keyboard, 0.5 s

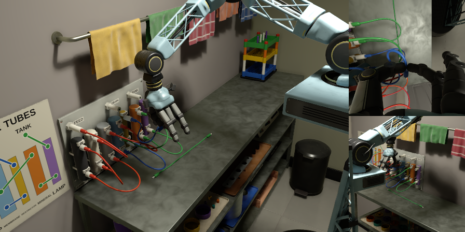R -66 627 1102, 14 99 2, 70 -8 -71, 1, tips 0 -14 157, 30 97 176, 0 10 160, -30 95 176. Base. Camera 867, -2 46 89, 100 4 0

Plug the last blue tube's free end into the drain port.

> a66 r54 w7 k4 e40 j4 x1 index 0 -3 0
